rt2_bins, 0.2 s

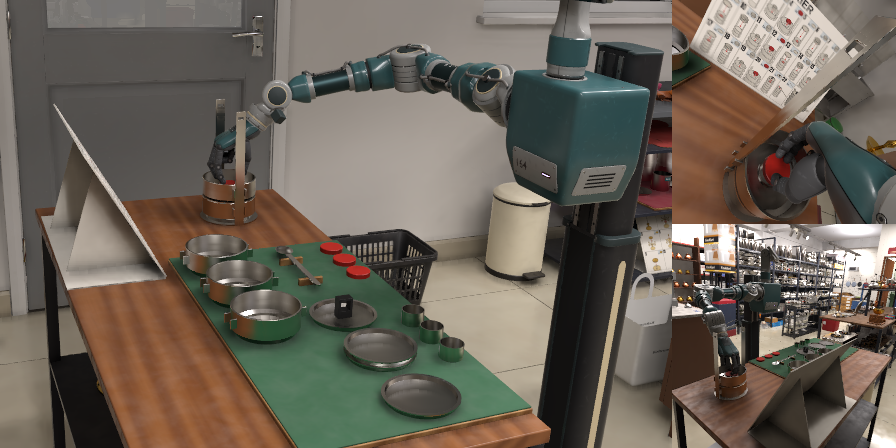R 480 -619 98, 3 0 -100, 99 -13 3, 21, tips 15 29 124, 24 65 126, 6 65 125, -10 40 66, -21 39 59. Base. Camera 1129 1317 737, -41 -85 -34, -91 41 5

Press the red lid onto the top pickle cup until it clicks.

0 130 127 140 128 128 128 168 128 122 128 128 133 128 128 133 129 128 128 128 128 128 128 128 128 128
